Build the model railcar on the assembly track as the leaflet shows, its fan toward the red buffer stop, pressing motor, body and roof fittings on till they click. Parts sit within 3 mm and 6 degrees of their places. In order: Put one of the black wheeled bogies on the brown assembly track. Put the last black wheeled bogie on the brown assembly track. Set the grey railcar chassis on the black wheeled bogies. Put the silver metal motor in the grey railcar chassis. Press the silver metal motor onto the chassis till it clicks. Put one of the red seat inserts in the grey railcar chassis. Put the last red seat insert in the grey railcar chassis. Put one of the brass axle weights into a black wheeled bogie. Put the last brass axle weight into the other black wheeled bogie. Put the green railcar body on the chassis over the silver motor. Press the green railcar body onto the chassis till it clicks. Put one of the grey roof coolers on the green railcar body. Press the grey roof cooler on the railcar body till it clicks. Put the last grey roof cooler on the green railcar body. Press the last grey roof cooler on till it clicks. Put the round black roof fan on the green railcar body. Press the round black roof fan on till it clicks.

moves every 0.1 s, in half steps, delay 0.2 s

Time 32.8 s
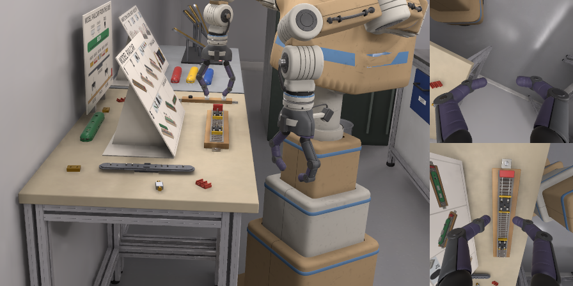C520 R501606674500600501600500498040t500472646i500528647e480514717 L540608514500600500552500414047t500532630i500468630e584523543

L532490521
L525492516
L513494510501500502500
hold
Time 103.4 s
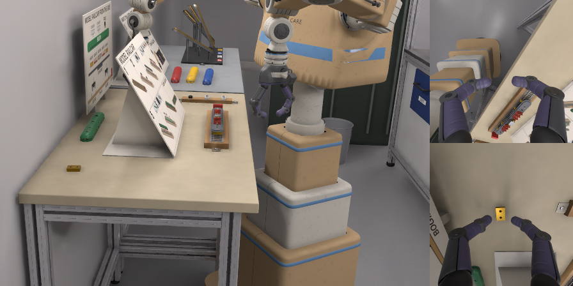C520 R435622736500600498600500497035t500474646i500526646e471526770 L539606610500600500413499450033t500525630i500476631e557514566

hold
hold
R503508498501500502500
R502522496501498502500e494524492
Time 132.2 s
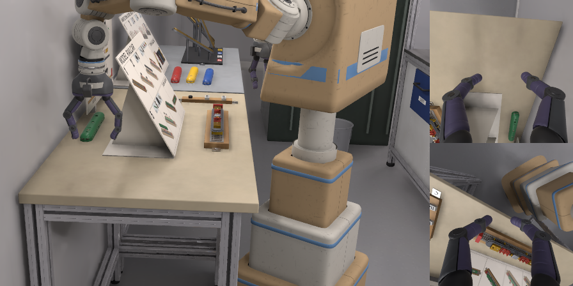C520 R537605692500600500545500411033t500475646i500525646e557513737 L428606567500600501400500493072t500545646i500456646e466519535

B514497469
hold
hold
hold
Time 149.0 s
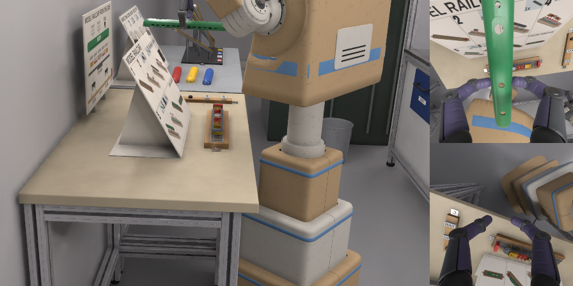C520 R541606704500600500533500406033t500475646i500525646e566513744 L480556645499600500520500598030t500524629i500477630e471477589

L531564514502560499500e488520540
L529574510502560499500
L526584507502560499500
L522594505502562499500
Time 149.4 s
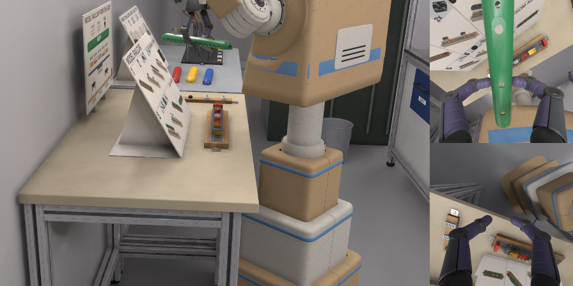C520 R541606704500600500533500406033t500475646i500525646e566513744 L487568649499600500560501580030t500524629i500477630e470479597

L518602504502562499500
L515606503502560499500e482556565
L512608503502558499500
L508608501503556500500
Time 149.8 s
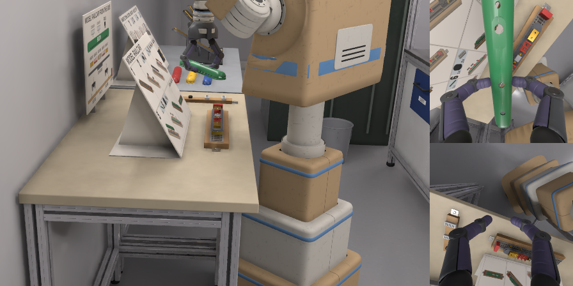C520 R541606704500600500533500406033t500475646i500525646e566513744 L491589650500600499589500546030t500524629i500477630e466488609

L507596499503548500500
L506578498501540502500
L504552499501528502500
L503528500501516502500
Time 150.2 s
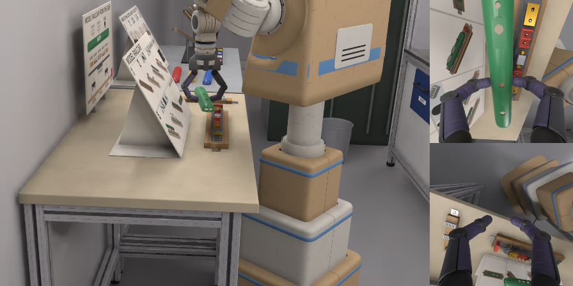C520 R541606704500600500533500406033t500475646i500525646e566513744 L493611651501600499600500510030t500524629i500477630e464502622

L502512499
L502500499502502499500
hold
hold
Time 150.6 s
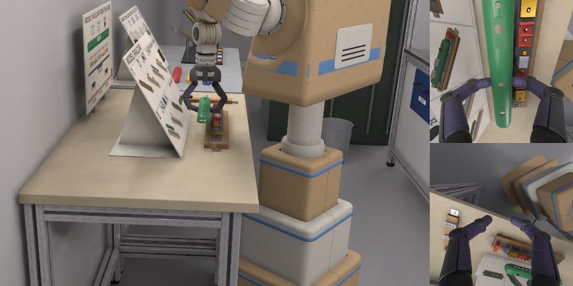C520 R541606704500600500533500406033t500475646i500525646e566513744 L493617651500600500600500499030t500524629i500477630e464509626

hold
hold
L500498497
L498498497
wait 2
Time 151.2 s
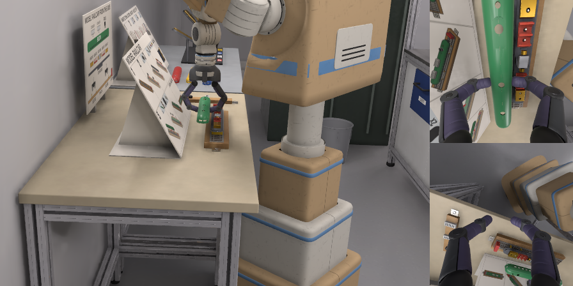C520 R541606704500600500533500406033t500475646i500525646e566513744 L493617651500600500600500499030t500524629i500477630e463509626

hold
L515498506
L528500513501500502500
L542504521e531504536
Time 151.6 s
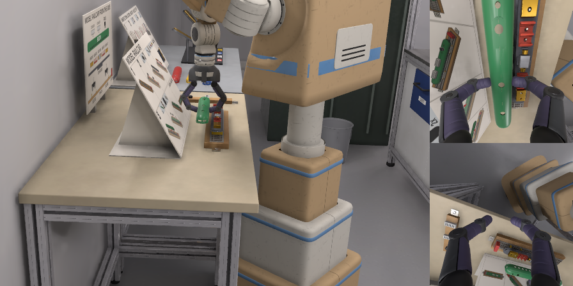C520 R541606704500600500533500406033t500475646i500525646e566513744 L493617651500600500600500499030t500524629i500477630e463509626

L547506524503502500500
L539506520
L524506511
L511502504
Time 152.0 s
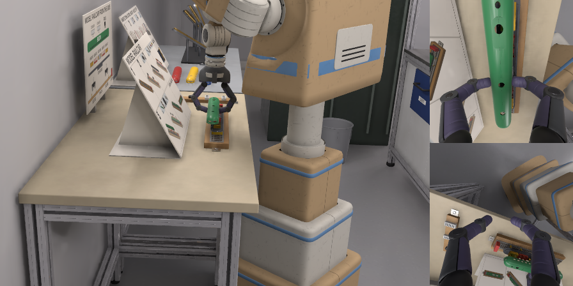C520 R541606704500600500533500406033t500475646i500525646e566513744 L501619656500600501600500498030t500524629i500477630e469510632

hold
hold
L503504498
L503510498
L502510499
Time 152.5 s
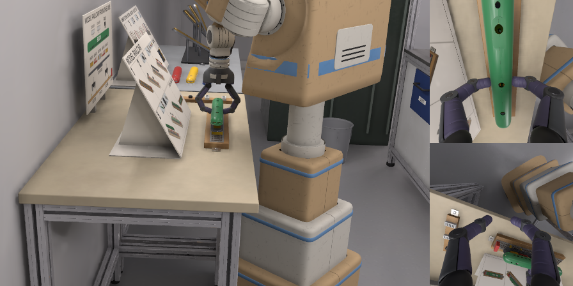C520 R541606704500600500533500406033t500475646i500525646e566513744 L503620657500600501600500498030t500524629i500477630e471511635

L500508497
L500508497
L500506497
L502502499
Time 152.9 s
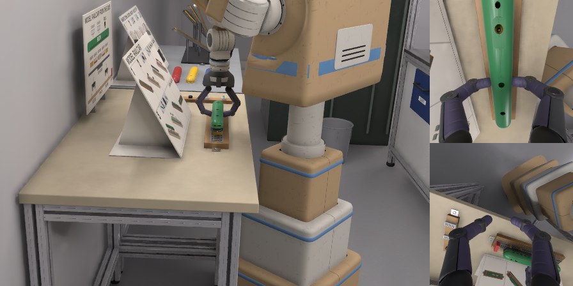C520 R541606704500600500533500406033t500475646i500525646e566513744 L503622657500600501600500498030t500524629i500477630e471513636

hold
hold
hold
L500496500
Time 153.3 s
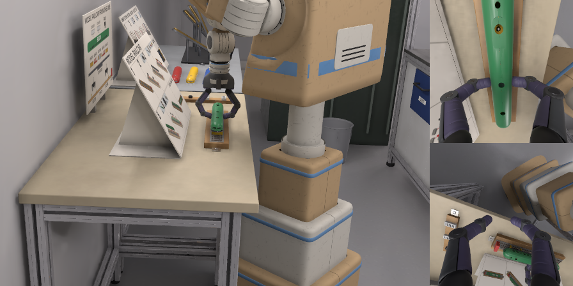C520 R541606704500600500533500406033t500475646i500525646e566513744 L503623657500600501600500498030t500524629i500477630e471515636

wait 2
L498498497
L499498496
L501496494
L503496495
L505496496
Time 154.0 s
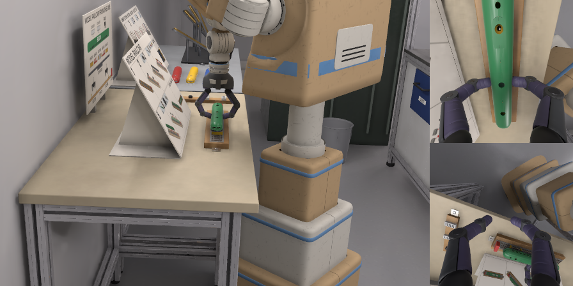C520 R541606704500600500533500406033t500475646i500525646e566513744 L503624657500600502600500498030t500524630i500477630e470515636

L506498498
L504498499
L501496502
L500496503
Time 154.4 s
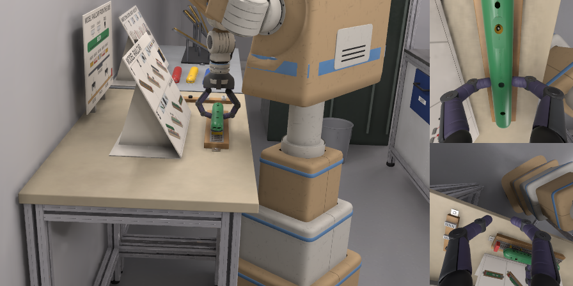C520 R541606704500600500533500406033t500475646i500525646e566513744 L504623657500600501600500498030t500524630i500477630e471515636

L500496500
L500498497
hold
hold
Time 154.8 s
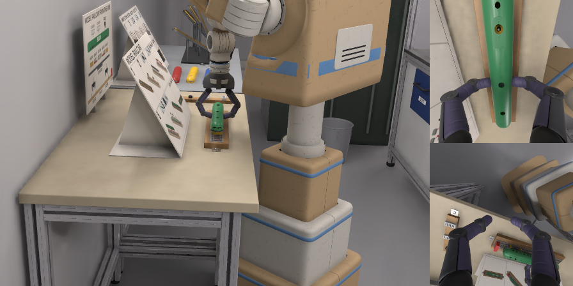C520 R541606704500600500533500406033t500475646i500525646e566513744 L504623657500600501600500498030t500524630i500477630e471515636

L500496497
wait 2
L500498497t500494497i500510496
Lt500498499i500504499
Lt500501500i500499500
Lt500503500i500497500
Lt500505501i500495500
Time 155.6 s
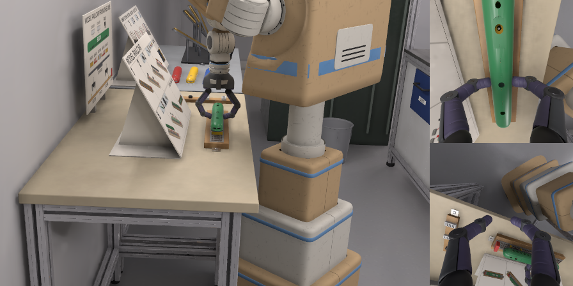C520 R541606704500600500533500406033t500475646i500525646e566513744 L503624657500600501600500498031t500524630i500477630e471515636

Lt500507501i500493500
Lt500505500i500495500
Lt500502499
hold
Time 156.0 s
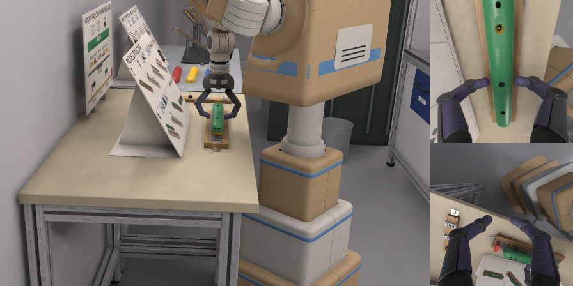C520 R541606704500600500533500406033t500475646i500525646e566513744 L503623657500600501600500498043t500531631i500471630e471515636

hold
L501482502
L502468506
L503468513498500501500
L504478518497500500500
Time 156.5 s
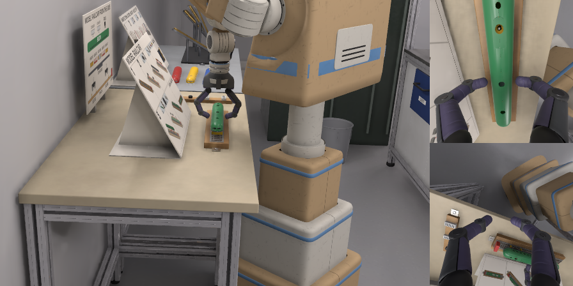C520 R541606704500600500533500406033t500475646i500525646e566513744 L503622657500600501600500498045t500531630i500469630e471514636

L502488512
hold
hold
hold
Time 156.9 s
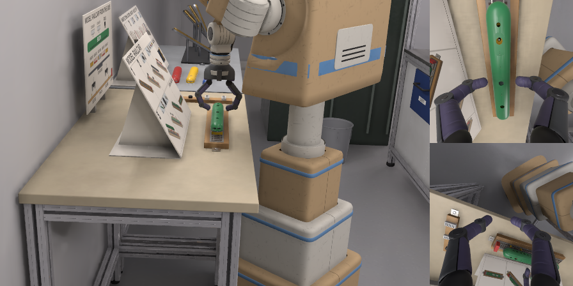C520 R541606704500600500533500406033t500475646i500525646e566513744 L504618660500600500600500498045t500531630i500469630e472510636

hold
Lt500493500i500505500
hold
hold
Lt500497500i500505500
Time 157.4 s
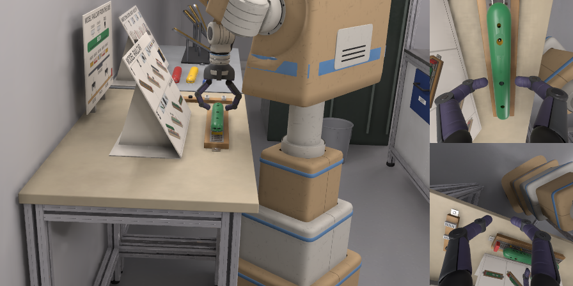C520 R541606704500600500533500406033t500475646i500525646e566513744 L504618660500600500600500498040t500528630i500471630e472510636

Li500505500
Lt500498500
Lt500503500i500505500
Li500504500
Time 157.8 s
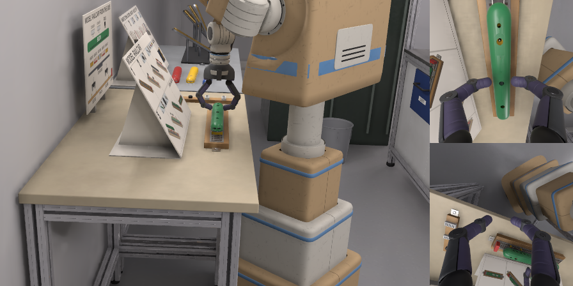C520 R541606704500600500533500406033t500475646i500525646e566513744 L504618660500600500600500498030t500524630i500477630e472510636

Li500504500
Li500505500
hold
Li500504500
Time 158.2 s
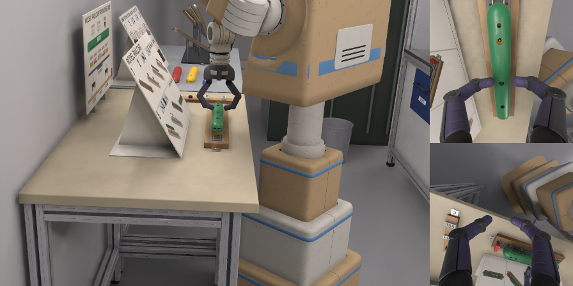C520 R541606704500600500533500406033t500475646i500525646e566513744 L504618660500600500600500498028t500527630i500482630e472510636

Li500504500
Li500504500
Li500504500
Li500504500
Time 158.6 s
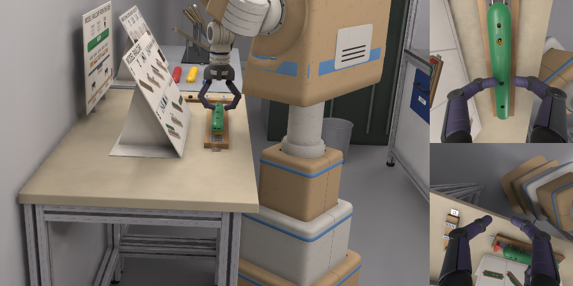C520 R541606704500600500533500406033t500475646i500525646e566513744 L504618660500600500600500498024t500527630i500486630e472510636

Li500504500
Li500504500
Li500505500
Li500505500
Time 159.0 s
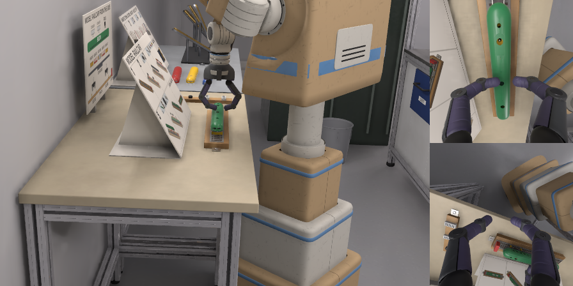C520 R541606704500600500533500406033t500475646i500525646e566513744 L504618660500600500600500498019t500527630i500491630e472510636

Lt500490498i500507496
Lt500491500i500502500
Lt500491501
Lt500494501
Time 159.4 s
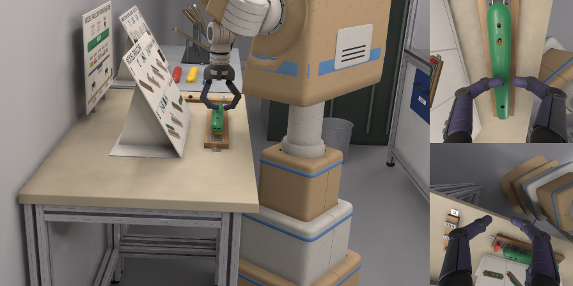C520 R541606704500600500533500406033t500475646i500525646e566513744 L504618660500600500600500498009t500522629i500497629e472510636

Lt500495501
Lt500494500
L502498499t500494500
L502502499t500494500
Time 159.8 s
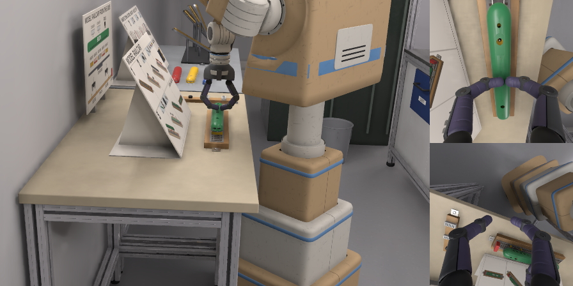C520 R541606704500600500533500406033t500475646i500525646e566513744 L504618660500600500600500498001t500514630i500496630e472510636

L502506499t500495500
L500508497t500495500
L500512497t500494495i500511493
L499516498t500486490i500523483
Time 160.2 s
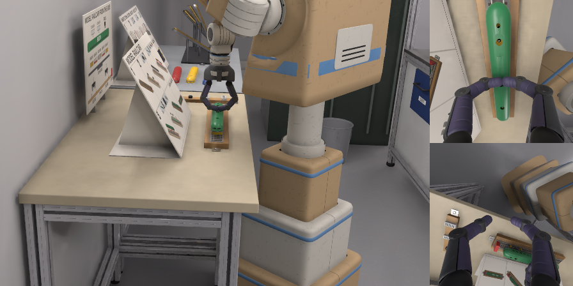C520 R541606704500600500533500406033t500475646i500525646e566513744 L504619660500600500600500498000t500508630i500495631e472511636

L498518497t500481484i500531473
L500516497t500482486
L502516496t500482487i500530476
hold
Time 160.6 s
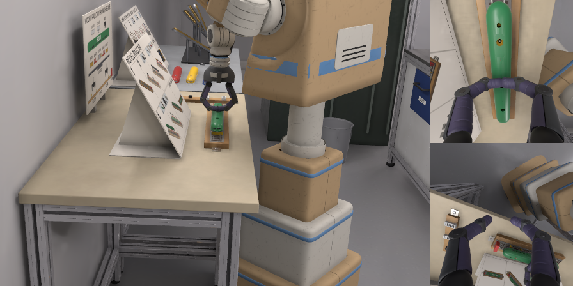C520 R541606704500600500533500406033t500475646i500525646e566513744 L504620660500600501600500498000t500506627i500496627e472512636

hold
Rt500502500i500498500 L500500497
Rt500506498i500493498 L499482496
Rt500502500i500498500 L493454491500496500500i500529475
Rt500505499i500494499 L482428484500492500500t500481485i500529474e489442460
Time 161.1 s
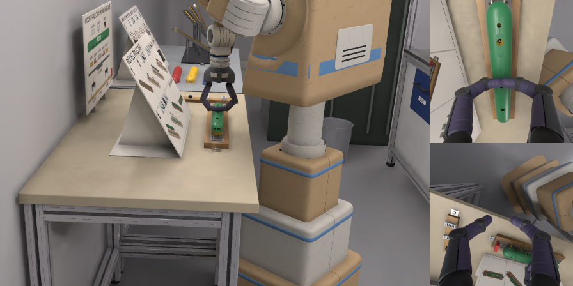C520 R541606704500600500533500406033t500475646i500524646e566513744 L504619660500600500600500498000t500506628i500496628e472512636

Rt500500501i500500501 L465412475500486500500i500529473e480430436
Rt500499501i500501501 L450406466500480500500
L438404460500476500500
Rt500498500 L434404458500474500500
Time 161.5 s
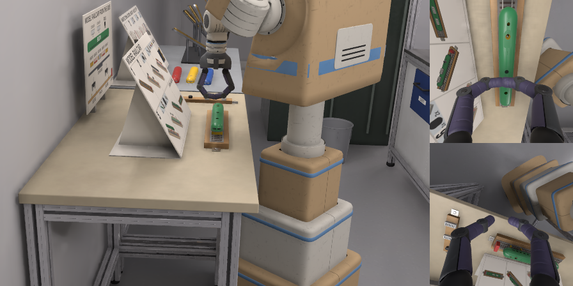C520 R541606704500600500533500406023t500480645i500519645e566513744 L499606658500600501600500504000t500507629i500497629e469501628

L427406456501470502500t500482486i500527476
L427410453500468500500t500486489i500522481
L424412453500466500500t500490492i500517486e499466399
L420414454498462501500t500494495i500512491
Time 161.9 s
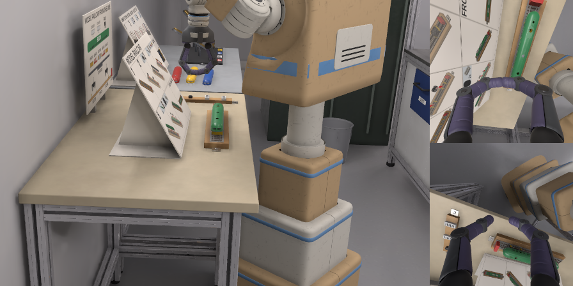C520 R541606704500600500533500406027t500478646i500521646e566513744 L485587650499600503597500522000t500507629i500497629e463489605

L418418455498460501500t500498497i500506495
L414422453498456501500t500502500i500499499
L409434452497456500500t500503500i500497500
L400444451497456500500
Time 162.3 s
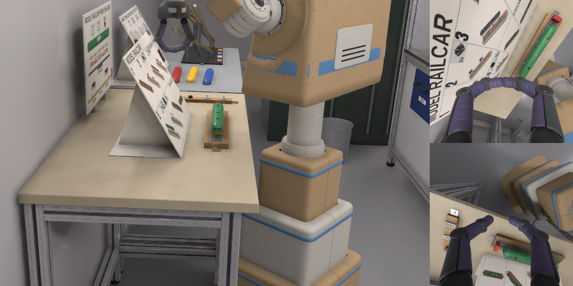C520 R541606704500600500533500406028t500477646i500521646e566513744 L468569640499600503588500547000t500508628i500497629e463484585

L396462452497462502500
L392482453497466502500t500492495i500512492e498502501
L396508455497472502500t500484489i500523482
L407532456497480502500t500499502i500497503
